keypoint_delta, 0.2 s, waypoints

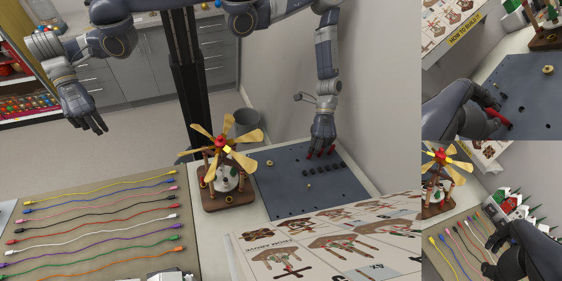R -375 408 437, 0 100 0, 52 0 -85, 22, tips 15 28 124, 23 65 126, 6 66 125, -10 40 66, -21 39 60. L 333 649 481, -7 97 -25, 28 26 92, 6, tips 15 -36 124, 24 -57 125, 6 -56 125, -10 -43 56, -22 -42 51. Base. Camera 708, -7 76 65, 100 9 0

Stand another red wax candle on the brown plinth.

R500500500502500496498500504t500500500m500500500l500500500 L486479488494498498493501509t501488496i499506498m500504498r500500500l500500500 B500500500
